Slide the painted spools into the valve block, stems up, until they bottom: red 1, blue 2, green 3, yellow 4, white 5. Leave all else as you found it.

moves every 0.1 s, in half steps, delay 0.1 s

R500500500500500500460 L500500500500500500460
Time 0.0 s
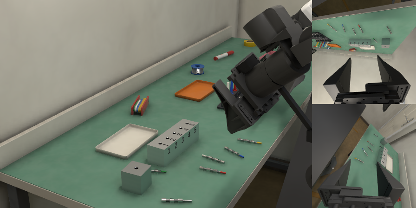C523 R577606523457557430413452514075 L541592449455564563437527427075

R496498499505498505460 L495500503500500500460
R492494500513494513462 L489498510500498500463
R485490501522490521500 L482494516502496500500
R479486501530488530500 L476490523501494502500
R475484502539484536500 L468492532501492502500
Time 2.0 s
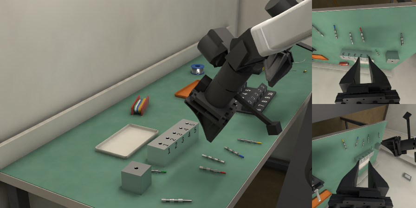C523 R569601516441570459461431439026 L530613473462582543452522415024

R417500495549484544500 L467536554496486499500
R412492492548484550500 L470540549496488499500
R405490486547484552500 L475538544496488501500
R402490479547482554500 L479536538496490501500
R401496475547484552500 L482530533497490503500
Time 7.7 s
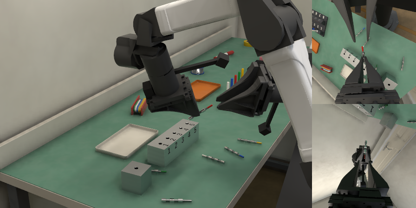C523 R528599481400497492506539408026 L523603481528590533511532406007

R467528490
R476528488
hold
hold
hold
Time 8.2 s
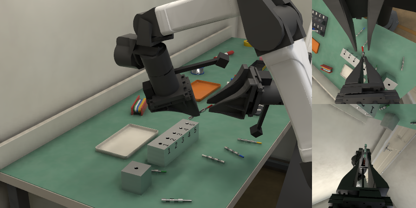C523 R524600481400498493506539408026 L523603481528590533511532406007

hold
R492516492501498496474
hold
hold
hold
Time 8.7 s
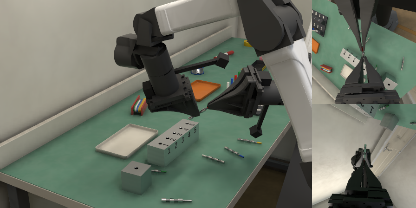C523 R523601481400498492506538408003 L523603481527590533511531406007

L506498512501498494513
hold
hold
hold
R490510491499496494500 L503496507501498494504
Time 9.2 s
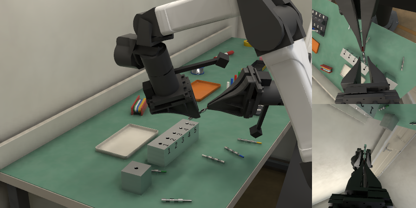C523 R523601481400498492506539408003 L523603481527590533511531406020

R485484486495492486500 L482484490499500498500
R478456480490488479500 L458472468497502505500
R472438481487484468500 L446464442500506518500
R469428484483484459500 L445470417502510533500
R461462491485484449500 L463490395498514545500
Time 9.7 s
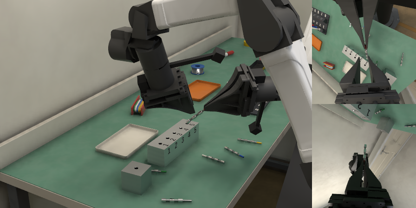C523 R520599479401507489513537408003 L518600478524591535510534406024

R454522502494484437500 L481498387497518555500
R437560524499488432500 L496514392494522560500
R417574559502494429500 L502534404488522559500
R403588590505500427500 L516554424483524556500
R400598622507508428500 L547566441477526546500
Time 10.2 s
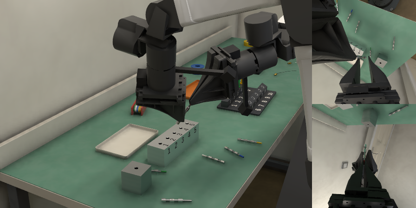C523 R511595471411533469538520410003 L511599465494591541493540409024

R415604644508516430500 L582574455475528537500
R433606663513524437500 L612576469475530527500
R458590636510522447500 L613572489484522525500
R510578562503506453500 L556550507498508536500
R536560496 L507524516507496539500
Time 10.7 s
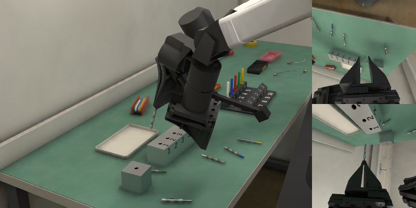C523 R495606494423560477535508407003 L527613460481592533472527408024

R537542474496492474500
hold
hold
R503528476499482496500
R499538471500468500500
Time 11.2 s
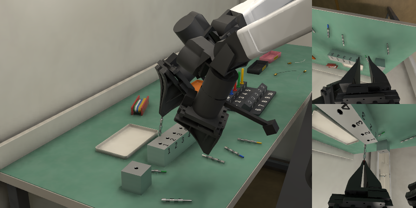C523 R499611493431568475538504407003 L527615462469588536469527409024

R497548470502466500500
R496550474502472500500
R494544480
hold
hold
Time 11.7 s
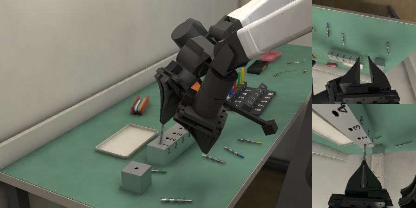C523 R499615490434568468548505413003 L526615462469588536470527409024

hold
R504516509502504499500
R513510524505512497500
R522514530506514493500
R528522531507512489500
R531538524511510478500
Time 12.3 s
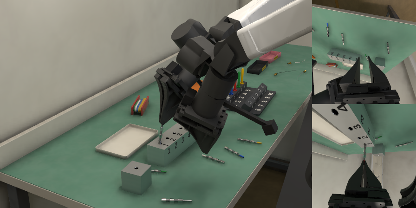C523 R499615491433568469547506412003 L526615462469588536470527409024

R529552517514506468500
R529556515515506460500
R529560515516504457500
R533562516516504457500
R537564517516504459500
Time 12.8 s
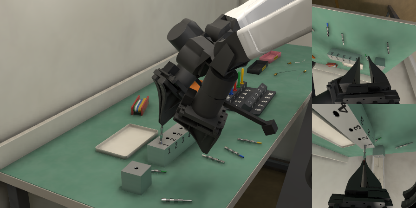C523 R499616491439574472547505412003 L526615462468588536470527409024

hold
hold
hold
hold
R552590522514504468506
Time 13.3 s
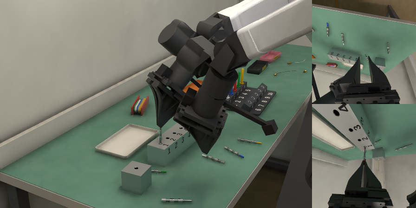C523 R498617491443577473547504412003 L526615462468588536470527409024

R562618527516502465500
R563628529516500465500
R559630530514500464500
R553626527514500468500
R550618522513502470500
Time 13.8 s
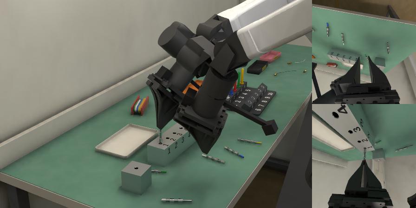C523 R498618491443578473547504412003 L526615462468588536470527409024

R549608520513502472500
hold
R548584522
hold
R546578521
R536578514509500479500
R524576510506500485500
R521578509505500487500
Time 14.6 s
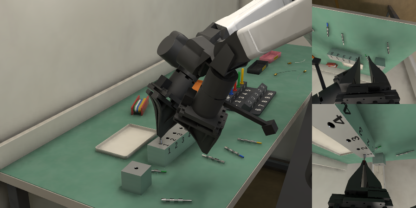C523 R498623491444578473547504412003 L526615462468588536470527409024

R519578506505500489500
hold
hold
hold
R519558508507500489513
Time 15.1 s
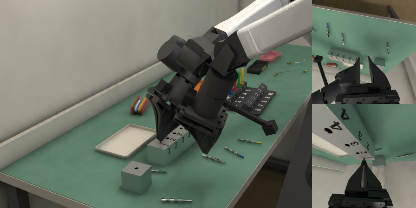C523 R498626490444578473547504412003 L526615462468588536470527409024

hold
hold
R515548508504500491500
R514530511504500493510 L496498507501500506500
R516500518503500495500 L494498517500504508500
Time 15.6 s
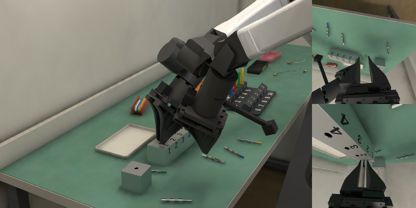C523 R499627491444579474547504412025 L526615462468588536470527409024

R519466523503500497500 L492500527500508510500
R520432527502500500500 L487500536500512510500
R518398547504502507500 L488504551497516512500
R505364575503508521500 L494506568497522514500
R496350604505512532500 L502502589498528516500
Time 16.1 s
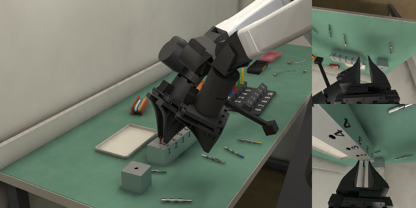C523 R501626493445580474547504412026 L528616465469588537465526410024

R503358630508516535500 L507500600500532518500
R510380642513518534500 L511502603501532521500
R520400644515518532500 L513504602501532521500
R535416642516518530500 L516506600501532521500
R545422640517518531500 L516506600501532521500
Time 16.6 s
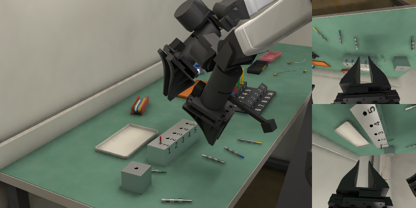C523 R504605513433572482538512408026 L533619480473587541447522418024

R552422639519520533500 L516508600501532521500
R556422638524524538500 L518510601501532521500
R556426630527526541500 L521518595500532518500
R554434619531528544500 L523526587498530518500
R543442596532530547500 L522530573496526516500
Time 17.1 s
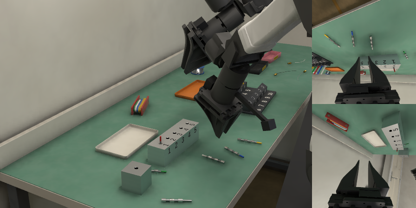C523 R518596539422562500521527406026 L541622497476586545429516431024

R529446568534530547500 L519532558495520513500
R514446544532532548500 L512528544495514511500
R502444527531536550500 L504522536496510509500
R501438513527536553500 L499516531498508508500
R506432510522540554500 L498512528
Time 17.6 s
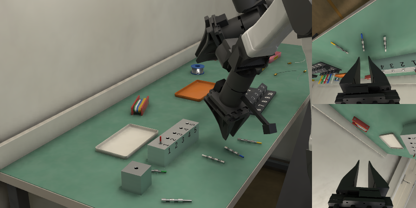C523 R525593548413546519503543410026 L547628503478587544422511439024

R511432515517538551500 L497508524
R510438519511532542500 L497506522503504507500
L495502521
hold
hold
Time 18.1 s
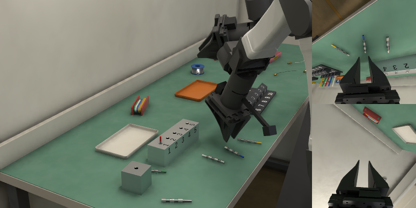C523 R525587547410524537479549416026 L547630504478588543421510440024

L507524497493500496500
L521546480485498486500
L525560473481496483500
L523562471481496485500
L520552474483498486500
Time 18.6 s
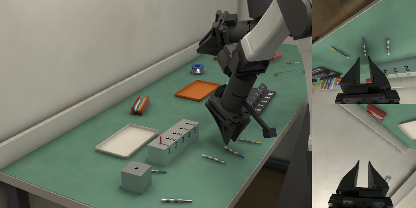C523 R525586548411522539475549416026 L548633503480589541421510439024

L517540479486498489500
hold
hold
L513524487492498492483
hold
hold
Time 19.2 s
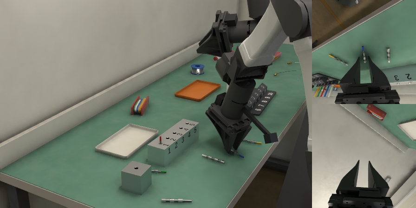C523 R525586548411522539475549416026 L549637501482591537422509438024

hold
L515524489492500490497
hold
R511484505503502505500 L514516493494500490500
R533478501502494509500 L503478505505500495500
R560470498499486512500 L486434515515496495500
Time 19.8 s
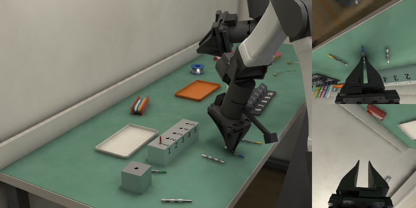C523 R525586548411522539475549416026 L549637501481591536422509438007

R591464488500480516500 L464398506518488484500
R602468468502474519500 L442368493521478472500
R579496434507476516500 L429362479517470463500
R543530403511482507500 L438380465510468455500
R506536378511490507500 L468424453496472446500
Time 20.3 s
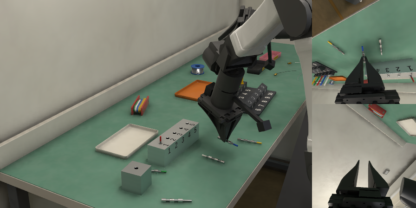C523 R540582546406514531479547414026 L540626500485590540429518432007

R481522368507498512500 L498462446487476440500
R481512370502504517500 L512474456484478435500
R482500373499506522500 L515480471485476433500
R490494375494508525500 L515478487485474431500
R502506377493506523500 L514470503487470431500
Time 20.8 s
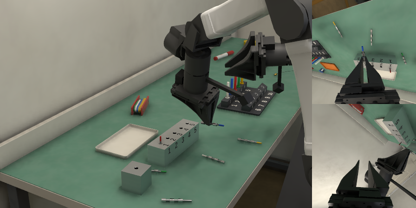C523 R540592520403515521490553416026 L531615494501592538448533422007

R513524384494506519500 L514462518489468432500
R516532397492508517500 L516462526489466432500
R503528427492508515500 L520466527487466433500
R487518460 L519472523485468439500
R473504494491512512500 L519478515487476450500
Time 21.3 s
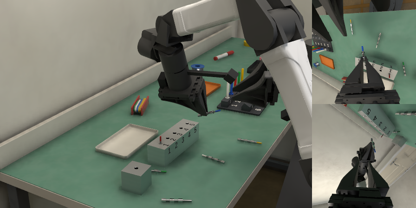C523 R542601495402508518489552415026 L530610499527589536476543413007

R466496513
R469492517494512509500
L513494499496492483500
hold
hold
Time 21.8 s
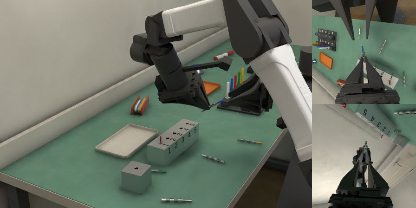C523 R538602497403506522484549414026 L532607500537586535488541410007

R479502493497498503500
R466508488495496505500
R459510490493494503500
R457510492
R465504492495492503500
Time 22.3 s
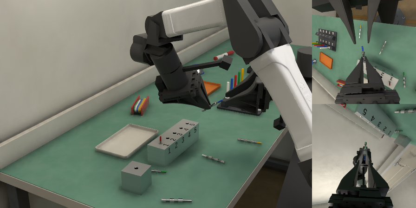C523 R535603497403505522483548414026 L532607500537586535489541410007

R472504489497492503500
R478504487
hold
hold
hold
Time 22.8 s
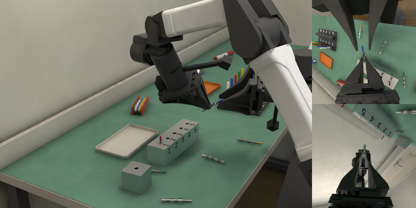C523 R533604498402505521485548414026 L532607500537586535489541410007

R486496491499498504474
hold
R488498491
R488500489500496502500
L503500503500496492513
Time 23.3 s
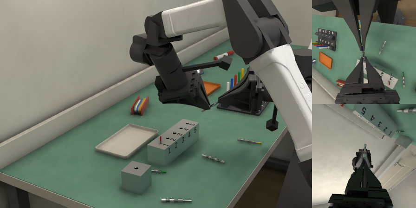C523 R532603498402505521484548414003 L532607500537586535489541410007

hold
hold
L501502502
R485496492498496501500 L498500500497496493504
R471480501493490496500 L476490490496500499500
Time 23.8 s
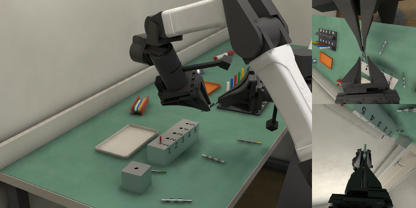C523 R532603497402505520484548414003 L532607500538586535489541410023

R456462512488484489500 L450480478494502507500
R444452528482480479500 L419470467497500524500
R443442534478476472500 L402474453495498538500
R447450527475472467500 L397502439491494547500
R458482515477468458500 L393524438487494555500
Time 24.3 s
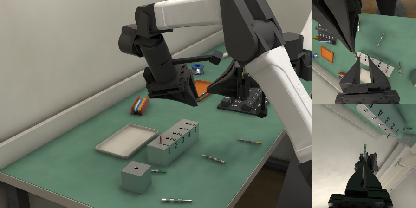C523 R524597504402512516491543410003 L522603497530588536487541410024

R464530498480466446500 L388528441488492561500
R466564480483466439500 L386528443487490565500
R460568462482468438500 L380524443487488565500
R451564445479468440500 L378520443487486565500
R447570436479470440500 L381524439485486562500
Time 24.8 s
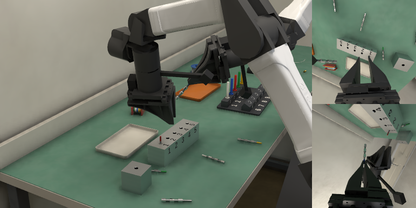C523 R512596505407536498514532406003 L505611486501596527484527405024

R452572440479472440500 L393536440485486556500
R468576452480476438500 L418568446484490541500
R487580466480480438500 L440596457483492527500
R506584483481486440500 L459604472
R523584497484490445500 L469598483491498512500
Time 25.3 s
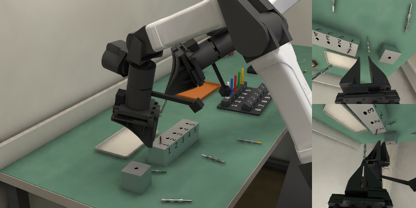C523 R501601498418555483531517406003 L494622478482597518486516402024

R533576501487494452500 L478590489
R531564501491494461500 L484574490
R523544497 L486552491495500505500
hold
R508518494494498488500
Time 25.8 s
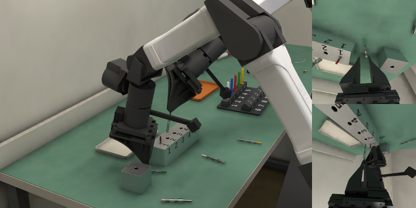C523 R504611498432570478536505407003 L492632477479596517486514402024

hold
R499514496 L497526487
R492522500497506497500
R485532503500512500500
R483540504
R481544504
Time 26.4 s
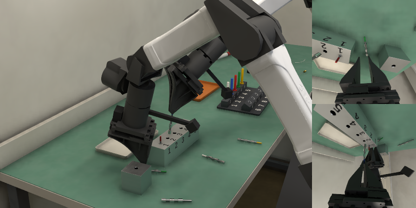C523 R505612498433571477535503407003 L491632478477596518486515402024

R483538504
hold
hold
hold
R502514517504510499500
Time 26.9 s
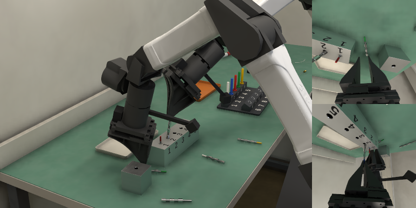C523 R504614498432570478534503406003 L491632478477596518486515402024

R514508528505514497500
R524512530507514496500
R530520530509512490500
R527530525511508480500
R526544520514506468500
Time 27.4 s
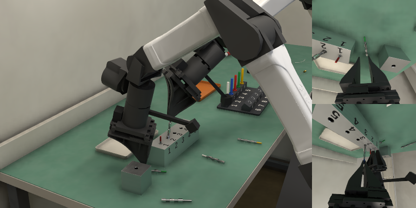C523 R504615499432571480531504405003 L491632478477596518486515402024

R526550518517506461500
R527554517518506457500
R531556516516506457500
R533556518516504459500
R535556518514504464500
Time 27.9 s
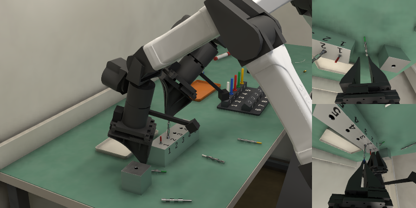C523 R503615499440578483532504405003 L491632478477596518486515402024

hold
hold
hold
R552576522513502470506
R562604525514502466500
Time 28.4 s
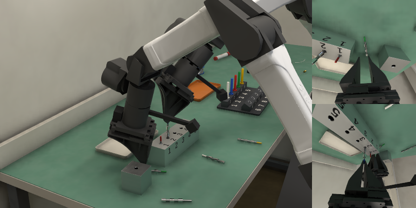C523 R503617498443581484532504405003 L491632478477596518486515402024

R562614527514500464500
R557614528512498466500
R552610524511500470500
R547602519512502474500
hold
